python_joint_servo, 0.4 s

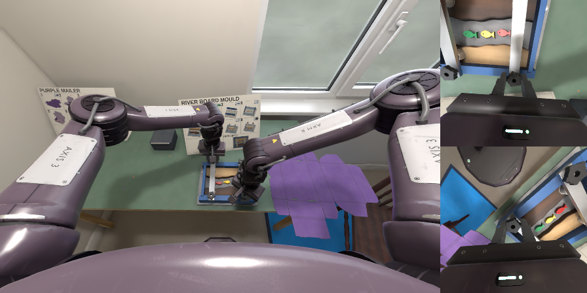R joints 101 24 -128 120 -56 -7 -141, 344 -101 89, 0 -1 -100, 62 78 0, 31. L joints 88 10 -112 74 -69 4 154, 515 34 87, 0 1 -100, 2 100 1, 31. Torso joints 752. Base. Head 0 52. Camera 131 -1 696, 61 0 -79, 0 -100 0
right.servo_j([1.770, 0.423, -2.241, 2.096, -0.975, -0.126, -2.466])
right.gripper.move(0.031)
left.servo_j([1.542, 0.175, -1.950, 1.291, -1.197, 0.069, 2.685])
left.gripper.move(0.031)
torso.move(0.752)
base.move(0.000, 0.000, 0.000)
head.move(0.001, 0.909)

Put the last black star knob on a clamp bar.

right.servo_j([1.759, 0.420, -2.246, 2.079, -0.968, -0.121, -2.478])
right.gripper.move(0.018)
left.servo_j([1.533, 0.170, -1.954, 1.280, -1.191, 0.067, 2.679])
left.gripper.move(0.018)
